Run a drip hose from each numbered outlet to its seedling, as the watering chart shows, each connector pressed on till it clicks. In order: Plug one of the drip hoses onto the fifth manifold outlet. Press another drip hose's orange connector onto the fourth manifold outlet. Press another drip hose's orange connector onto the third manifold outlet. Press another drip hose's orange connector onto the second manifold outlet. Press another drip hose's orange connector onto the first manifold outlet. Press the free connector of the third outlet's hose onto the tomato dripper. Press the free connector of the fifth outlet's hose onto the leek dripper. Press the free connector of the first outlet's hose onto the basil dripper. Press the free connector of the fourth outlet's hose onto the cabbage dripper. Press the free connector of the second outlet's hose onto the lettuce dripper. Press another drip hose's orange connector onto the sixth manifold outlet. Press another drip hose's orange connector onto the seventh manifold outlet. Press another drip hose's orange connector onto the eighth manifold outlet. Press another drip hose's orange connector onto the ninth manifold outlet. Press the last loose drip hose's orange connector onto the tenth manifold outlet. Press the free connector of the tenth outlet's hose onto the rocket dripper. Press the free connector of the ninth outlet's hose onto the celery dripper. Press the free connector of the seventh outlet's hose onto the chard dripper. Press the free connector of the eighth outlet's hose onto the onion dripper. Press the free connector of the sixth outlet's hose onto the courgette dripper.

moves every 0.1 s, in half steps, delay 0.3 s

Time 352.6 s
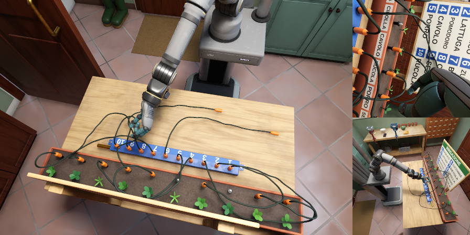C565 R456672316422558477523492403011t512522604i513557605m505536562e524606408

R548502516502506470500
R562502514501508458500
R561504504502508456500
R555504497502508456500
R553504493503508454500
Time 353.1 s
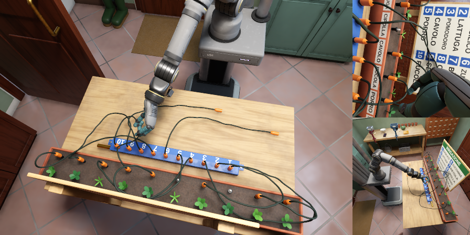C565 R461672318428566479520491402011t512522604i513557605m505536562e525604410

R558502501501508454500
R565504513501508454500
R575504529503508454500
R580504541503508454500
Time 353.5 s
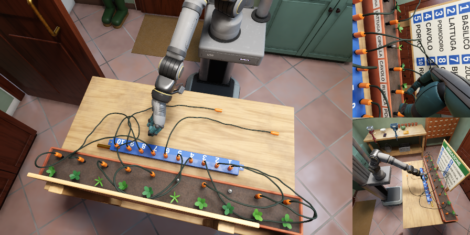C565 R471674318447583483512488401011t512522604i513557605m505536562e523602414

R585506548503508454500
R586508551503506454500
R588508552503506454500
R587510554503508454500
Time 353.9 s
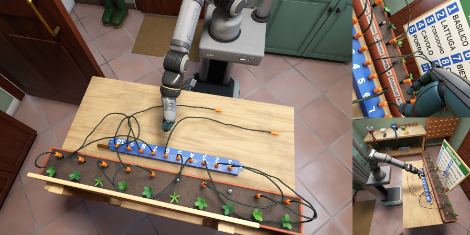C565 R485675323470594486503487401011t512522604i513557605m505536562e521600420

R584514552501508454500
R579520552501508454500
R575532552503508454500
R570546556503508454500
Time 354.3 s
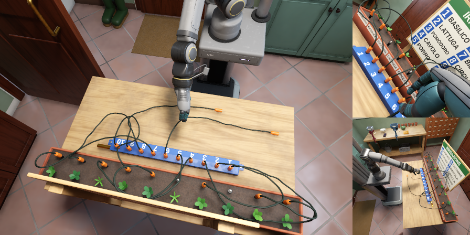C565 R501676332496599488495488401011t512522604i513557605m505536562e522596429

R566562561503508454500
R559574564502508456500
R552582565501506458500
R547586562501506462500
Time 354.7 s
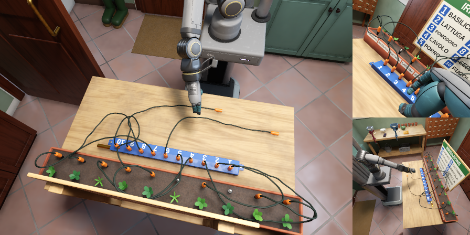C565 R515682342521597489488492401011t512522604i513557605m505536562e519596436

R539588556500504469500
R534586549502504474500
R524586537503504477500
R517580524503504481500
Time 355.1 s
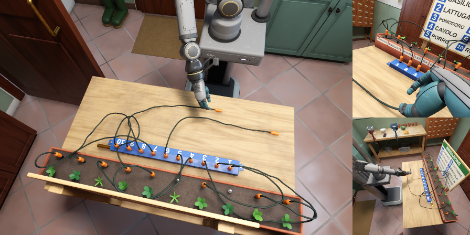C565 R525696353544589489482496402011t512522604i513557605m505536562e504605444

R509558514502502487500
hold
hold
hold
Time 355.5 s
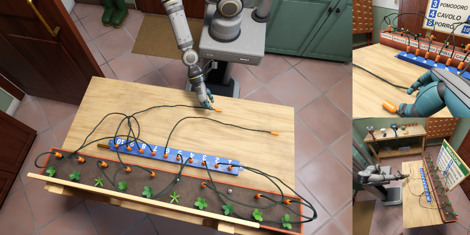C565 R529710359555583488479500402011t512522604i513557605m505536562e491621448

hold
R513510497500508500500
R527520496500514500500
R531530496500514500500
R527532496
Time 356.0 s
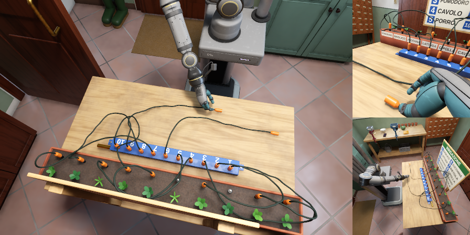C565 R530713359556582488480500402011t512522604i513557605m505536562e489625448

R516532495500504500500
R508530497
R504520497
hold
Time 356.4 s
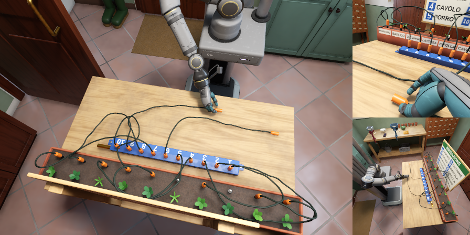C565 R535718359555582485473500404011t512522604i513557605m505536562e486632448

R500504500t500499501
hold
hold
R501502498t500504500i500496500
hold
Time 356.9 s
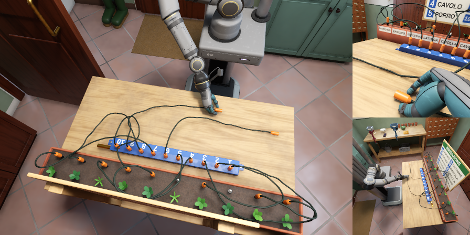C565 R535721358555582484472500404011t513523604i513557605m505536562e485637447

Rt499505500i500495500
Rt499505500i500495500
Rt499504500i500495500
R500496500t499505500i500494500
R500474500t500505498i501494498
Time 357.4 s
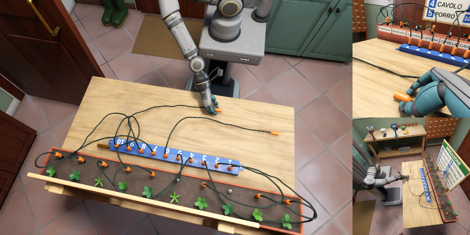C565 R535721358555582484472500404007t514526605i513554605m505536562e485637447

R499446497499500502500t500512495i502487495m500500498
R496422491495494513500t502516494i503485494m500500497
R493416483493486526500t501511497i501491497
R489424477491480536500i501492497m500500497
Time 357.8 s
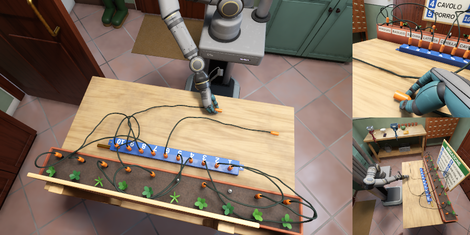C565 R535720358555582484472500404003t513528605i513551606m505536562e485636447

R489434474490478537500m500500497
R487442473489478539500
R483446471489478539500
R480450469488478541500t502510497m500500497
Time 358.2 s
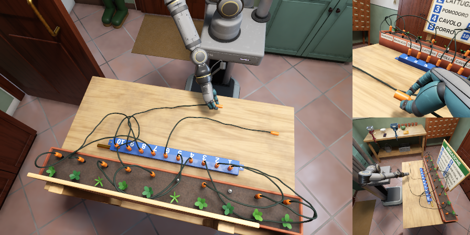C565 R534706356546588484479494403002t513528605i513550605m505536559e492619446

R476454468488478541500
R472460468488478541500
R470464467488478541500m500501498
R465466467488478541500
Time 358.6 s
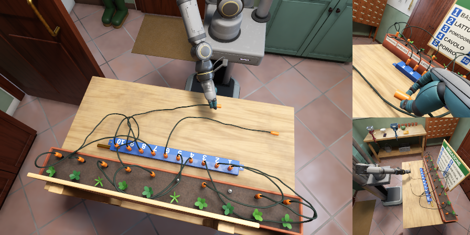C565 R530697351526595483494484401002t513529605i513550605m506536557e501608444

R464468466488478541500
R459472466488478541500
R457474465488478541500
R457476465490478542500t500511496i501490497m500500499
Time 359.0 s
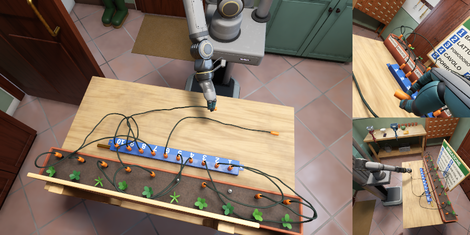C565 R525691346505597478512478403003t514528605i513550605m506537554e507603442

R457476465490478542500t500510497i501492498
R457476465490478542500
R456476466488478541500t501510497i502490497
R456478466488478541500t500509497
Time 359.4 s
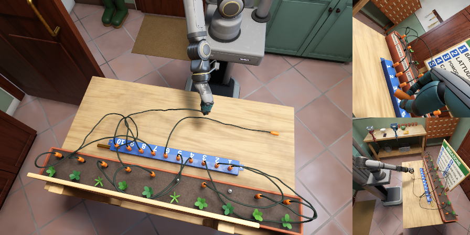C565 R517686339484594471531476408003t514528605i513550605m506537553e509601440

R456478466489478539500
R456478464489478539500i501491497
R456478464488478541500
R453480460488478541500t500511496i501490496
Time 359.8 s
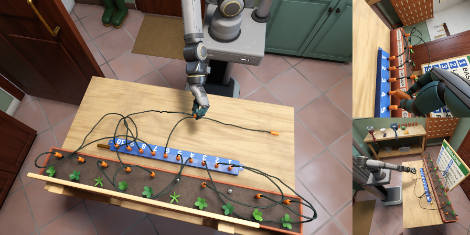C565 R509681333467586461548480415003t514529604i513551606m506537553e509602438

R451482455488476541500t500510497i501491497
R450486439490476537500
R449494424489476535500t501512496i502489496
R453504408492478525500t501514495i502487495
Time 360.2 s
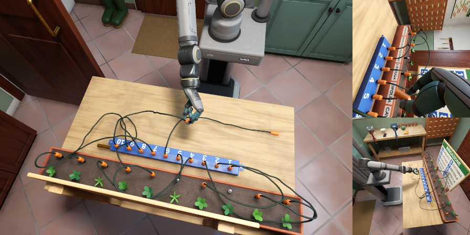C565 R501677327453573450563488423003t514528604i513550605m506537553e506604436

R459514400494482515500t501516494i503485494
R465522397498486508500t501518493i503483493
R468526396498488504500t501520492i503482492e485590416
R472526396500488500500t501521491i503481491e498596411
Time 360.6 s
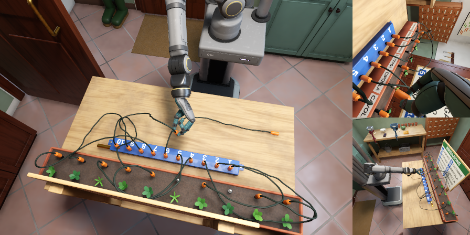C565 R492675314447559439575498434002t514529604i513550605m506537553e499613430

R479526400498490499500i504481492
R501524415499492497500
R523522433498496495500
R542516452496498494500
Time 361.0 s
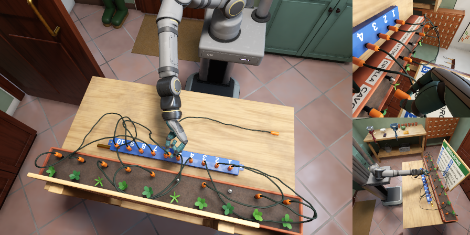C565 R486679296451557434580500440002t514529604i513550605m506537552e495629416

R549510466496498494500i504479491
R537506481t501514495i503485495
Rt500509497i501490497
Ri501490497
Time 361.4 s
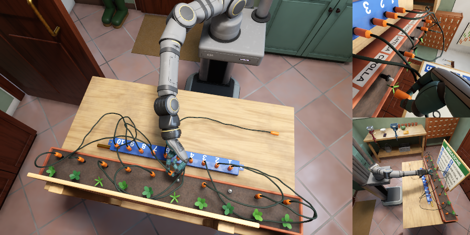C565 R489683283455558432582498443001t513530604i513550605m506537552e500640404

hold
hold
hold
hold
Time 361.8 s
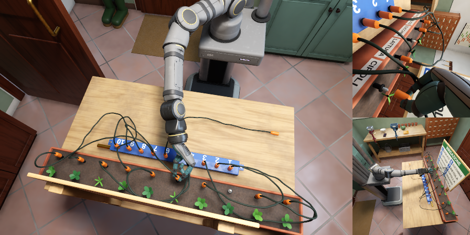C565 R493684280456558431583496444002t513529604i513551605m506537552e501641402

hold
R500508500494502504500
R501518503488502505500
R501522503488502505500
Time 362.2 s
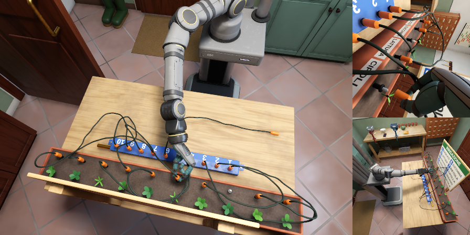C565 R493684280456558431583496444002t513529604i513551605m506537552e501641402

R501520503
R499518502497500501500
R500516500
R500512500
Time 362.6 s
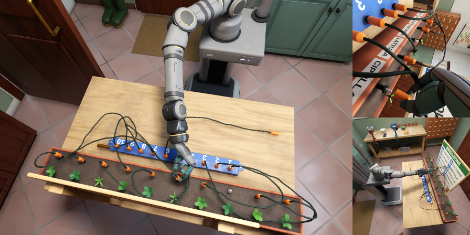C565 R493687281454553429582495443002t513529604i513551605m506537552e500643403

hold
hold
hold
hold
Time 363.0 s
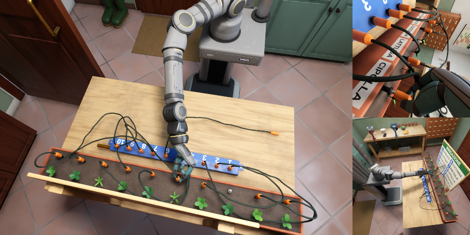C565 R493689281454553428582495443002t513529604i513551605m506537552e499645404

R499512502496500494500t501512497i502487496
R495522504494500490500t502515495i503485494
R493532505491500486500t502517494i503483493
R491534504492500489500t504520492i504479491
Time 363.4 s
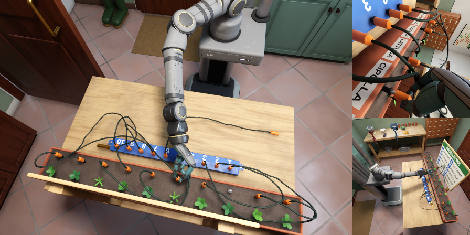C565 R493690281454553428582495443002t513529604i513551605m506537552e499645404

R493532501t505523490i505476489
Rt506525489i505473487
R499514497507498504500t508527487i506470484
R500500496511500510500t508529485i507467482
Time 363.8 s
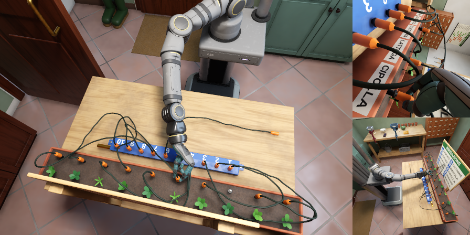C565 R493692281457551425582486444001t509531603i513551606m506537552e497652406

R499496497
R498498499505500507500
Rt508530484
hold
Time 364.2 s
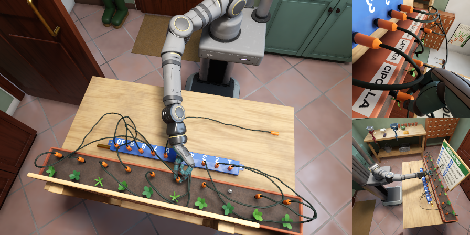C565 R493693281456552427582490444000t508532603i513551606m506537552e497652405

hold
Rt507527486i506470484m500500501
Rt505513494i503483493m500498503
Rt503497500i500499499m500499506
R499502502t503491501i500505500m500500508
Rt503490501i500506500
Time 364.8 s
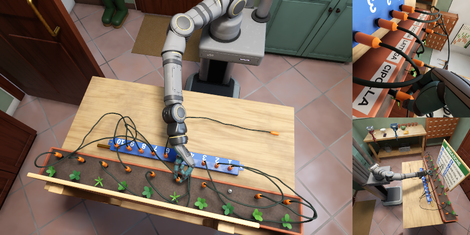C565 R493693281456552427582492444000t510532604i513551606m506537553e498649404

Rt502491501i500505500
Rt501496500i500504499m499500502
R500498500t500499500i500502500
Rt500501500
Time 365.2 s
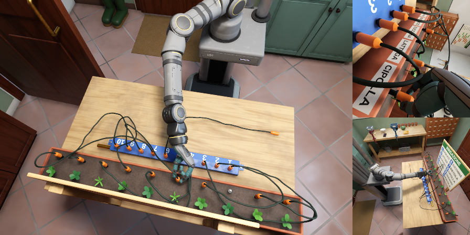C565 R493693281455552427582492444008t512525604i513555605m506536560e498649404

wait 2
R501498503i500499500
R509488514i499498500
R522472532501502498500
R534452547500502496500
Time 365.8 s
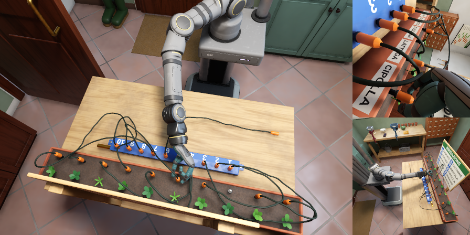C565 R493693281455552428582492444014t513521605i513559605m505536562e498649404

R540436554502504492500i500498500
R543418547506508485500
R545400534507514477500
R553400523511518470500
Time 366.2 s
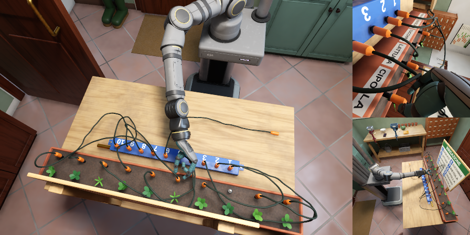C565 R496689285455553428582491443013t513522605i512558605m505536562e496642408

R563414521511522465500
R576440523512522463500
R584462525510524463500
R589480528511524461500
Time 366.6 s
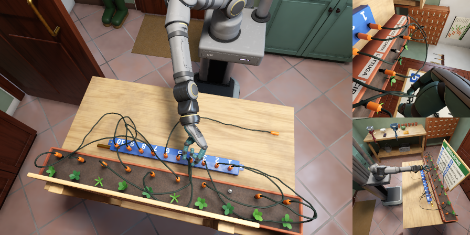C565 R504674292457560433576484437012t513522605i512556606m505536562e501623413

R592490531511524461500
R592494536513524462500
R593496538512524463500
R592496540510524463500
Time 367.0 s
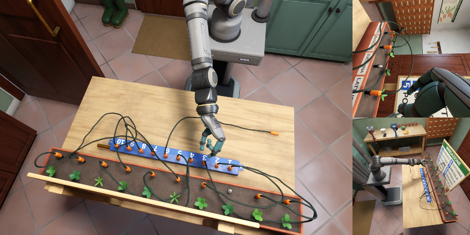C565 R518666297463573443562473426012t513522605i512556606m505536562e514608414

R592498540511524461500
R592498540511524461500
R593498538513524462500
R590498539512524463500
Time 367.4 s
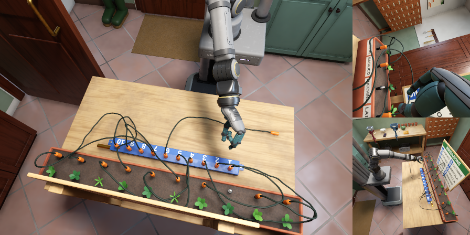C565 R535666303474584453543466416012t513522605i512556606m505536562e527599417

R590500539511524461500
R584506538511524461500
R580516537511524461500e536492514
R574528536512522463500
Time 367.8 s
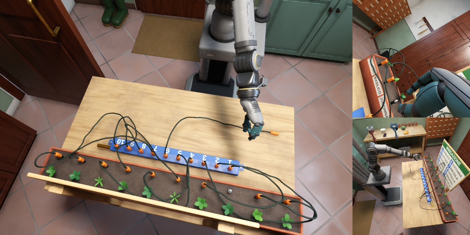C565 R551666310488592461523465409012t513522605i512556606m505536562e541594420

R568540535512522463500
R559554535513522462500
R552566534511524461500
R545576534511524461500
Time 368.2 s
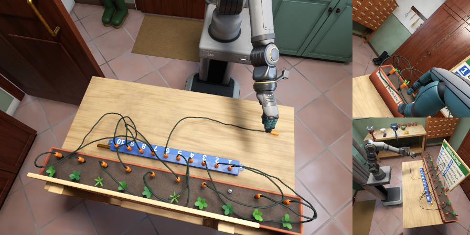C565 R566668317505595468501468405012t513522605i512556606m505536562e548592423

R542584537511524461500
R539588538511524461500
R536592539511524461500
R531596536510522463500
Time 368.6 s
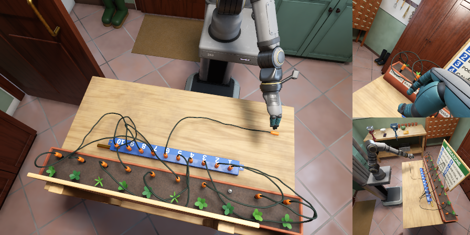C565 R577679323522594472481476405012t513522605i512556606m505536562e547594420

R525600531508520466500
R518600523508518471500
R511596514506514476500
R504574509505510482500
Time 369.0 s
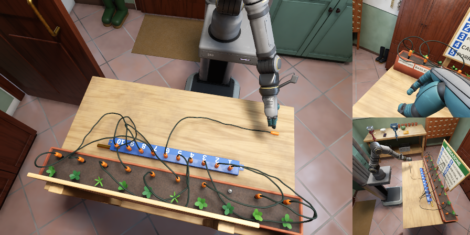C565 R584694330539588474464489407012t513522605i512556606m505536562e543599410

R500544504
hold
hold
hold
